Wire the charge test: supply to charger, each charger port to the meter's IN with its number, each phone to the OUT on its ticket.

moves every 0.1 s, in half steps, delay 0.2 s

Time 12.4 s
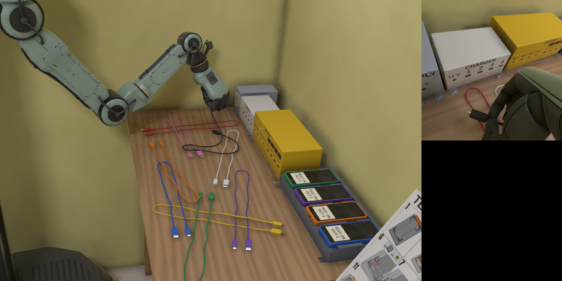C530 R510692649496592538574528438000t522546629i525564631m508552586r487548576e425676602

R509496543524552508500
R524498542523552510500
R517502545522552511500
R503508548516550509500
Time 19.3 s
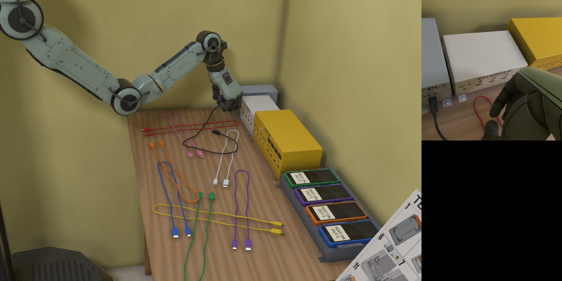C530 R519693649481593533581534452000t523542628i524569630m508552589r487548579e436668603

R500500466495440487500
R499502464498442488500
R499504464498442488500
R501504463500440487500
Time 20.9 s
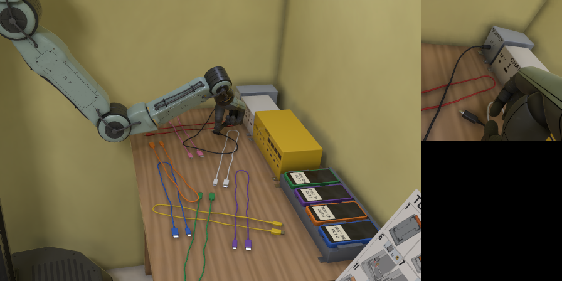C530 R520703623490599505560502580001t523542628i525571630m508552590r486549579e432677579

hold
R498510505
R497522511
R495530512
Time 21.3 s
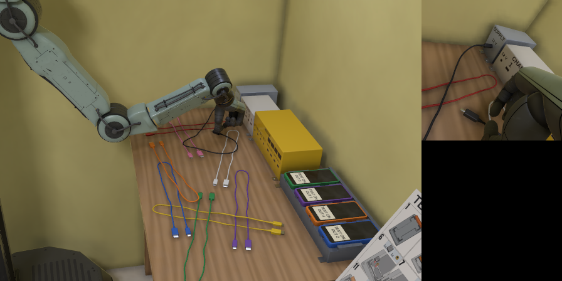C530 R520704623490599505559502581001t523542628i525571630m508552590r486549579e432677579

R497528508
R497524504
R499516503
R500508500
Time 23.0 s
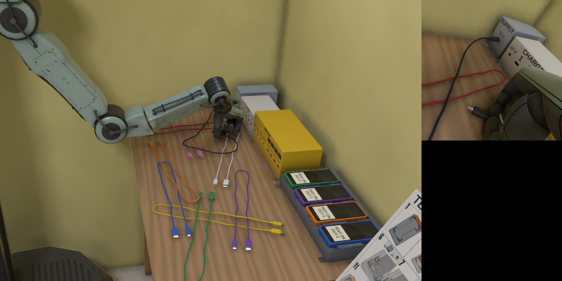C530 R519711625490599505559502581000t522548628i525565630m508553586r487549576e430679579

R500466500t502512494i503488493m500500496r500500497
R500460500t502509496i502490495m500500496r500501497
R500466500t501507497i501493496
R500476500t501504498i501495497m500501500r500501500
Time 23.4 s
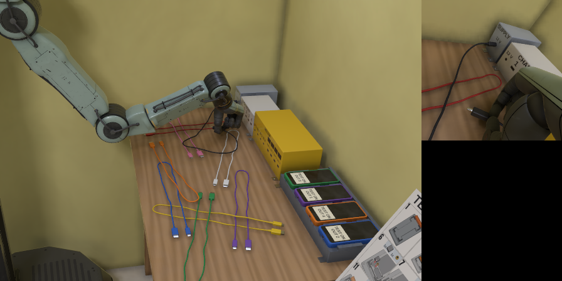C530 R519706625490599505559502581000t522548628i525565630m508553582r487549573e431678579

R500486500t501503499i501496498m500500503r500500502
hold
Rm500499503r500499503
Rm500500502
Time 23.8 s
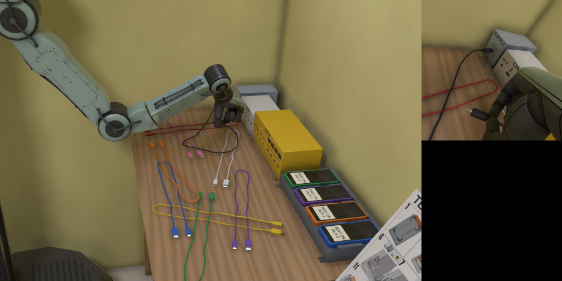C530 R519701625490599505559502581000t522548628i525566631m508553582r487550573e433677580

R500498500m500500502
R500490504500508500500
R499480507499518503500
R498478513500530504500
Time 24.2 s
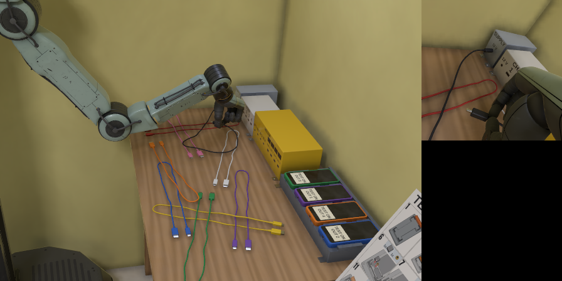C530 R519700625490599505561502579000t522548629i525566631m508552585r487549575e433677580

R499482519498542505500
R496490522499552507500
R495492525500556509500
R496494527502558508500
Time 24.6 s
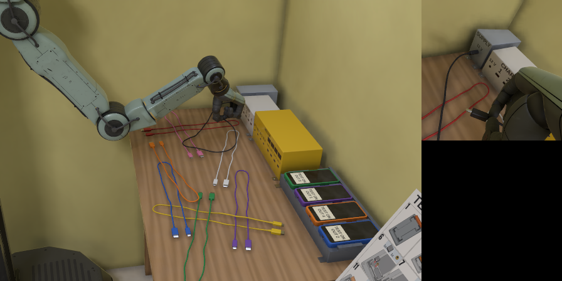C530 R518697628488599507579505561000t522548629i525566631m508552585r487549575e431678582

R498494526502560508500
R495496525502560508500
R496496527504560507500
R496500527505560506500
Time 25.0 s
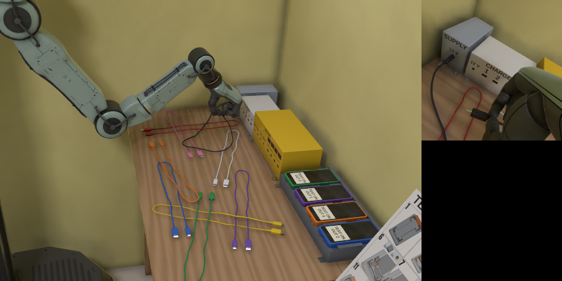C530 R518695634486598515597511520000t522548629i525566631m508552585r487549575e427679588

R496500527505560506500
R496500527505560506500
R496500527507560505500
R494504528509560504500
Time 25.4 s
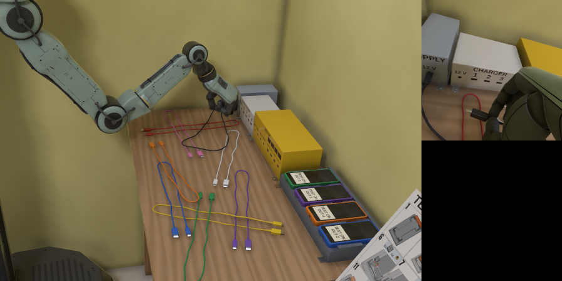C530 R517695642492596526594517469000t522548629i525566631m508552585r487549575e426678596

R495504530508560503500
R496508527508560503500
R496510527508560503500
R497512529507560501500
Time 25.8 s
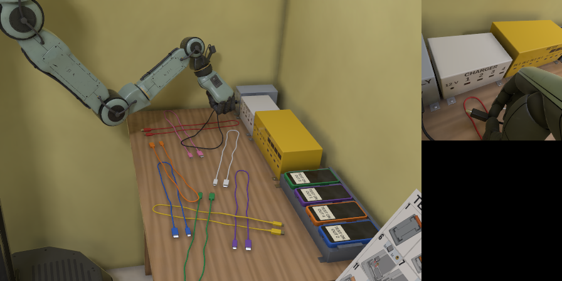C530 R516696647502594534574521436000t522548629i525566631m508552585r487549575e426676601

R499514528506558499500
R502516526508552498500
R508518523508546498500
R516518521504538500500
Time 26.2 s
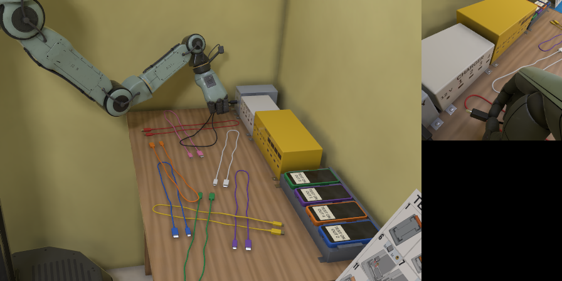C530 R517699654518592535539526411000t522548629i525566631m508552585r487549575e427671609

R524518519504528498500
R525514514502516499500
R523510508502506499500
R514504501
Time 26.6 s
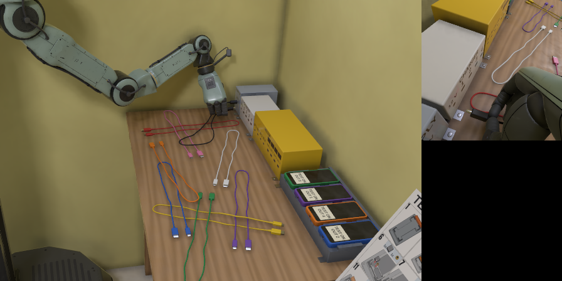C530 R521703658528591532515529405000t522548629i525566631m508552585r487549575e431665615

hold
R500500500500500500500
hold
hold
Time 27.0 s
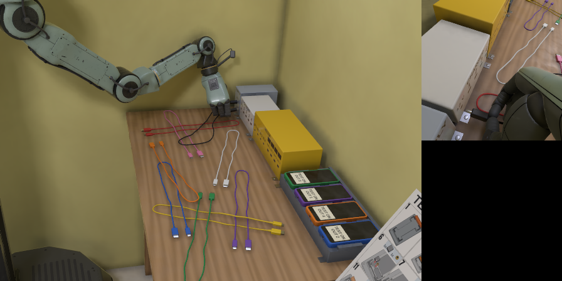C530 R524704659528590532513529405000t522548629i525566631m508552585r487549575e434662616

R502494499497500508500
R505490497497500515500
R505488497497500515500
R503492496498500513500
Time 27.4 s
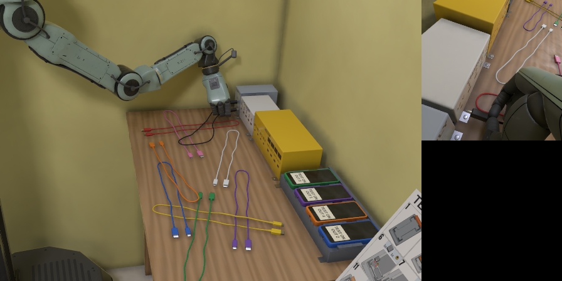C530 R524703658523592531512529405000t522548629i525566631m508552585r487549575e436658618

R504494498
R504498500499500503500
R505500502
R507500501
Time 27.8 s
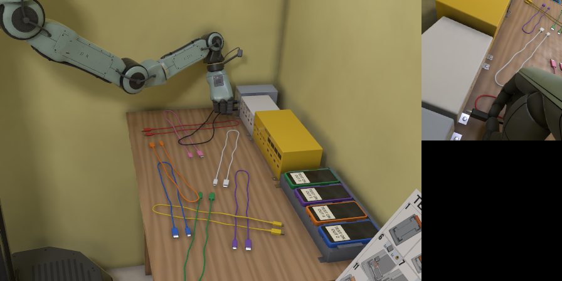C530 R524702658518594530510528405000t522548629i525566631m508552585r487549575e439655618

R507500501
R508498503
hold
hold
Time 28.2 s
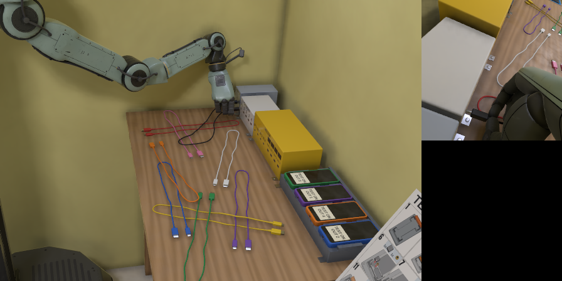C530 R526702658517594530510528405000t522548629i525566631m508552585r487549575e441652619

hold
R504498503501502502500
R507496505502504504500
R513496507502504504500
R517498507
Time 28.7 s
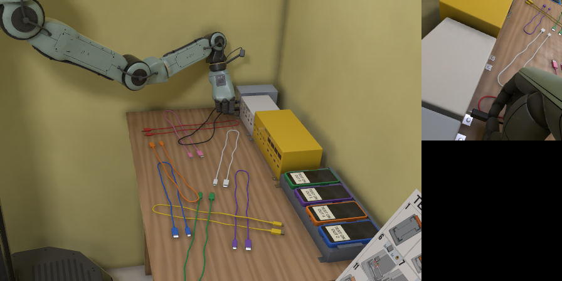C530 R526702659517594530509528405000t522548629i525566631m508552585r487549575e441652619

R521496505
R521496505
R518494504
Rt501504498i501493497m500500499
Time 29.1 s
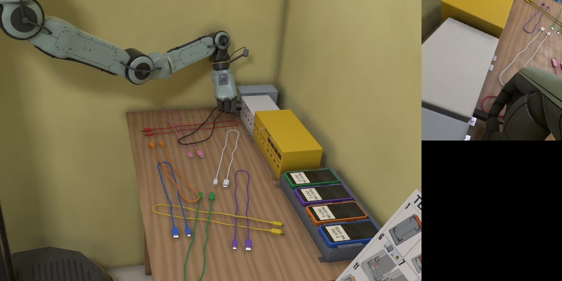C530 R528701660516594530506529405000t522548628i525567631m508552585r487549575e445646621

R508498503
R503500501t502505497i502492496r500500499
R500502500t502506497i502491495m500500499
Rt502507496i502491495
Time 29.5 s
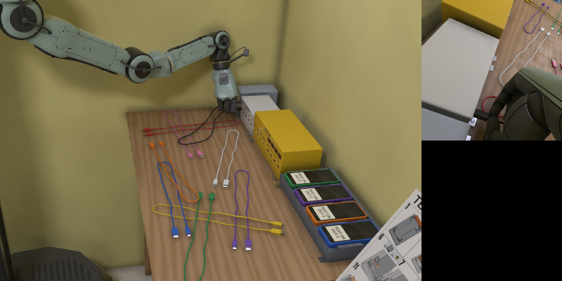C530 R528701660516594530507529405000t521549628i524567632m508552584r487549575e444647620

Ri501490495m500500499r500501499
Rt502508496m500500499
Ri502490494m500500499
Rt501504497i501494496m500500501r500500501
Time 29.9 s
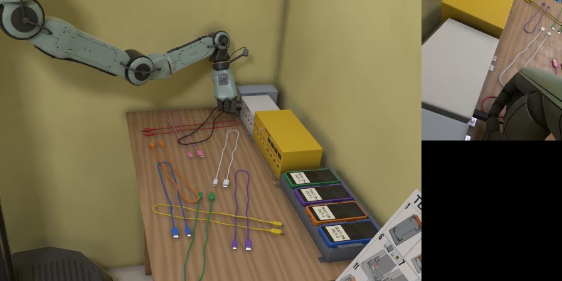C530 R528701659516594530507529405000t522548629i525566632m508552583r487550574e444648620

Rt501497499i500501498m500500503r500499504
Rt500492500i499506499m500502504r500499506
Rt500492501i499507500m500501504
Rt501492502
Rt501497500
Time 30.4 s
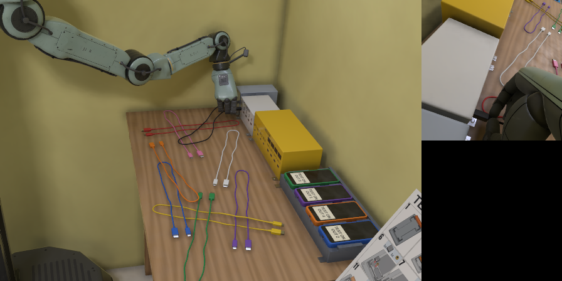C530 R528701659516594530507529405000t521544628i524569630m508553586r487549579e444648620

Rm500499502
Rt500501500
hold
R500498500
R498490496504500498500
R496480493509502495500
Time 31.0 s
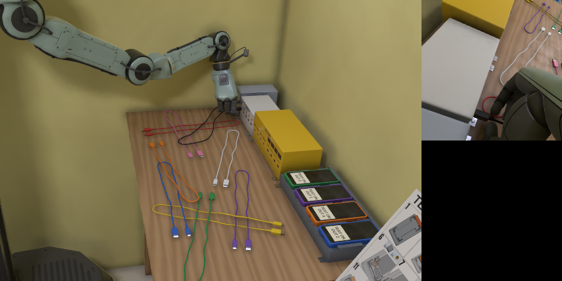C530 R528701660516594530507529405004t522540629i524573631m508552590r487549580e444648620

R488470486512504493500
R483462484516504492500
R493442495516500492500
R513418511513494491500
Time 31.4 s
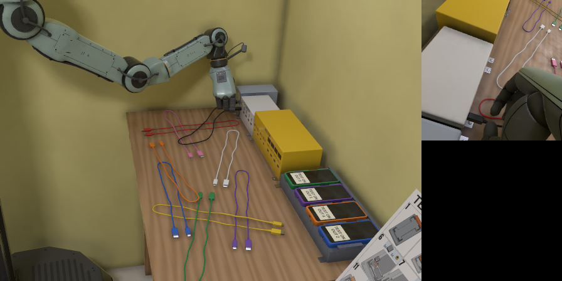C530 R527696658521591537507536407004t522540629i524573631m508552590r487549580e441653617

R534408525510492493500
R547412534509496495500i500499500
R556420538511502494500t500501499i500499499
R561430538513508491500t500504498i501496498m500500498r500500498
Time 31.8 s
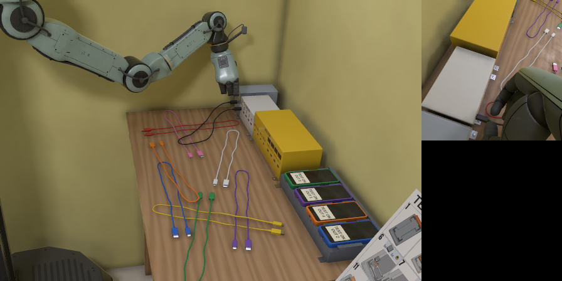C530 R531678662525585546512544411004t522540629i524573631m508552590r487549580e443652617

R557436522508510494500t500502500i500498500m499500500r500499500
R548438502500508500500t500502499i500497499m500500499r500500499
R535446486493504504500t500498501i500501501m500500501r500500501
R522458473489500508500t500499501
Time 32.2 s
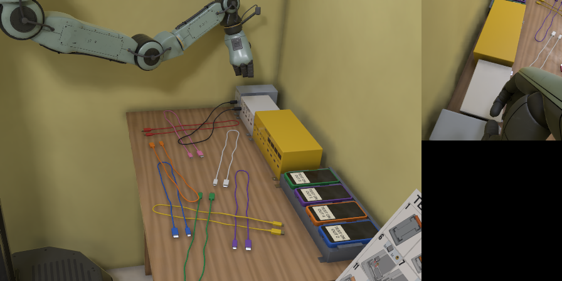C530 R545661668531582549509549413000t522542628i524570630m508552589r487548579e454630622

R511470474489498508500
R506480481492498506500
R501490488
R500496496498500501500
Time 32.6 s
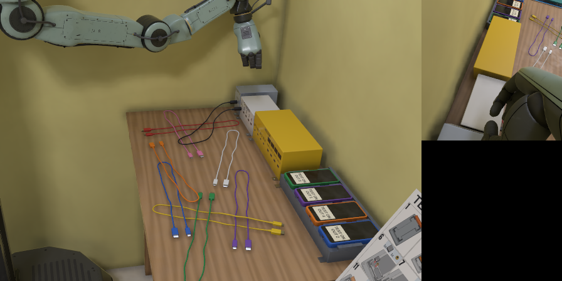C530 R548654662525587543507542410001t522541629i524571631m508552589r487549580e458618622

hold
hold
hold
R500496500
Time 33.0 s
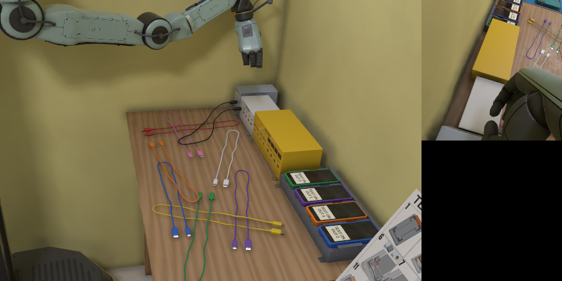C530 R548653662525587542507542409001t522541629i524571631m508552589r487549580e458617622

R500490500e500490500
R499480498e500480500
R499470498e500470500
R500462500e500462500
R500454500e501456502
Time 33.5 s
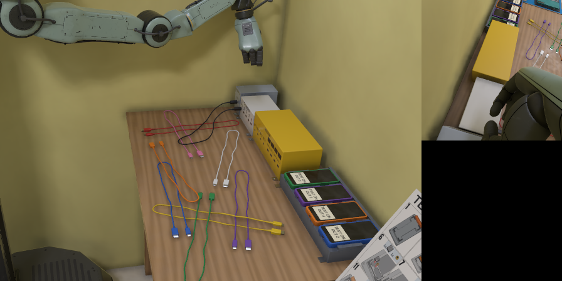C530 R548650661525587542507542409001t522541629i524571631m508552589r487549580e458613622

R500446500e501452502
R500452500e501456502
R500464500e500462500
R500466500e500464500
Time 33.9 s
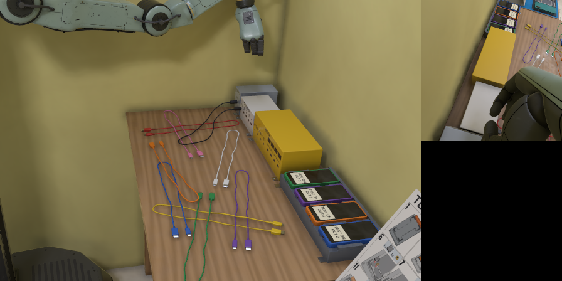C530 R548639662525587542507542409001t522541629i524571631m508552589r487549580e458603622

R500466500e500464500
R500462500e500462500
R499462498e500462500
R499460498e500460500
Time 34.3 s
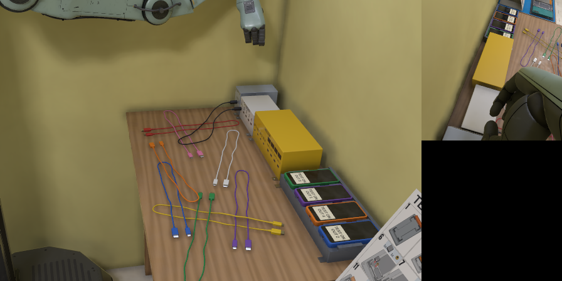C530 R548631662525587542507542409001t522541629i524571631m508552589r487549580e458595622

R500454500e500454500
R500454500e501454502
R500456500e500456500
R500458500e500458500
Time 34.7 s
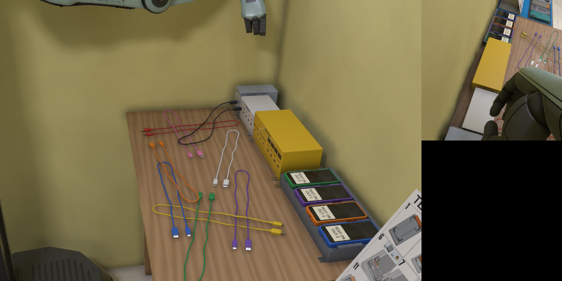C530 R548621661525587542507542409001t522541629i524571631m508552589r487549580e458585622

R500460500e500460500
R500462500e500460500
R500458500e500458500
R500456500e500458500
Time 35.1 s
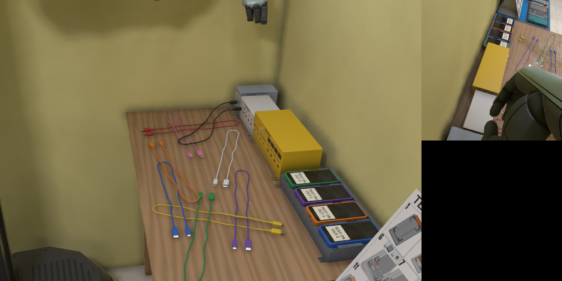C530 R548613661525587542507542409001t522541629i524571631m508552589r487549580e458578622

R500460500e500462500
R500466500e500466500
R500468500e500466500
R500464500e500464500
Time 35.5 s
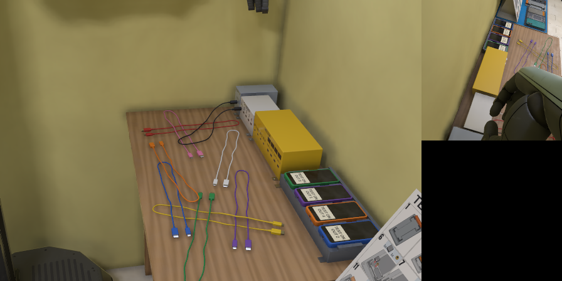C530 R548604662525587542507542409001t522541629i524571631m508552589r487549580e458569622

R499464498e500464500
R499468498e499466498
R500478500e497472499
R500490500
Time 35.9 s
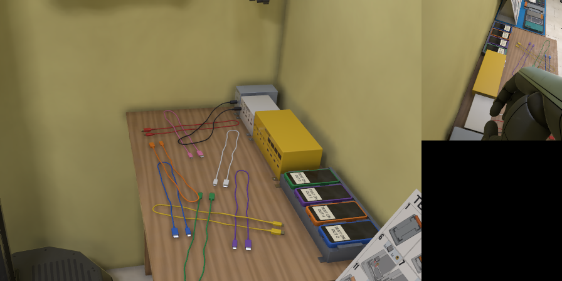C530 R548596661525587542507542409001t522541629i524571631m508552589r487549580e458561622

hold
hold
hold
R500496500
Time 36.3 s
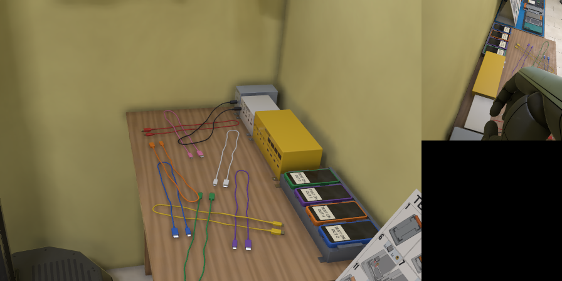C530 R548594661525587542507542409001t522541629i524571631m508552589r487549580e458558622

hold
R496506497t500497500i499503500
R491522491t500496500i499504500
R485542485497502499500
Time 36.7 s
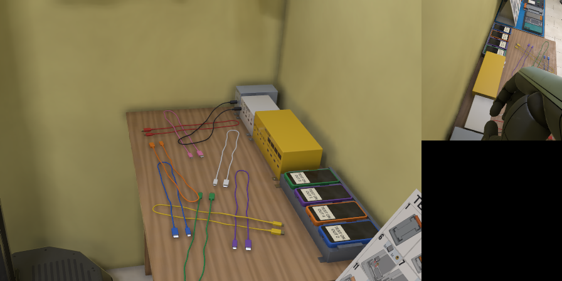C530 R548593661525587542507542409001t522541629i524571631m508552589r487549580e458557622

R479562477
R473576469497504499500
R469588462496508500500
R468596456496512500500
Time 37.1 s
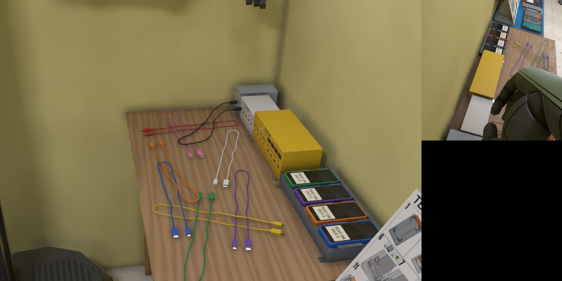C530 R545602658526588541506541409007t522538629i524575631m508552589r487549580e455569620

R470598448493516499500
R473594444491518500500
R476590442491520500500
R479588439488524499500
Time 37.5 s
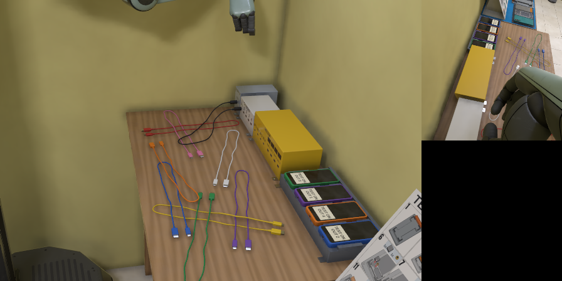C530 R538626647530589534496536407007t522538629i524575631m508552589r487549580e446591613

R479586434487528500500
R479584434488530502500
R476582433488532504500
R470580434487530505500
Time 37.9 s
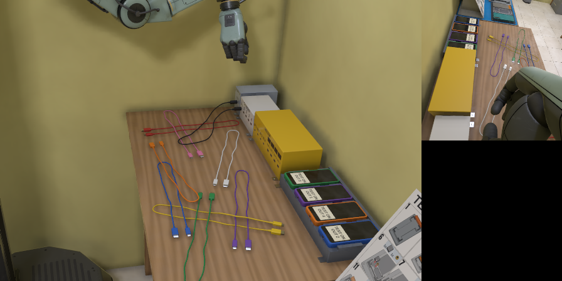C530 R533646632535591520478528407007t522538629i524575631m508552589r487549580e442600607

R462578436488528507500
R453578441490526507500
R444576446490524507500
R435574449491524509500
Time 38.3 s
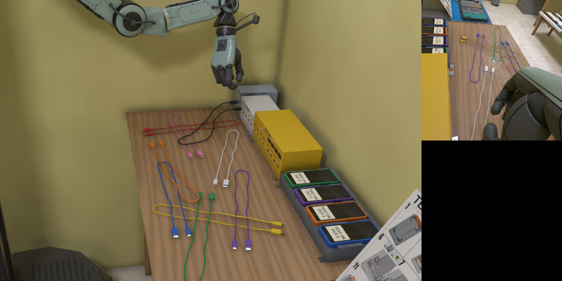C530 R525664617534594503456519412007t522538629i524575631m508552589r487549580e439605603

R428570454492522511500
R424568459494518510500
R423566461496516509500
R428562466497514511500
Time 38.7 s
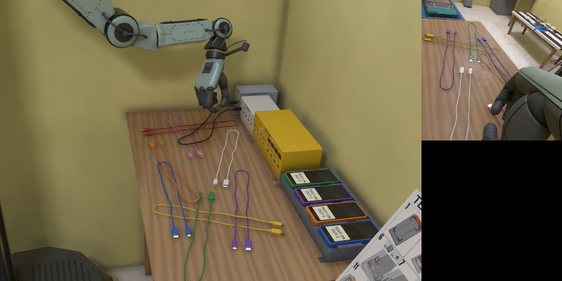C530 R510680606527596492441510420007t522538629i524575631m508552589r487549580e432613598

R438556472498512510500
R449552477497510508500
R461548482498508505500
R474540489499506503500
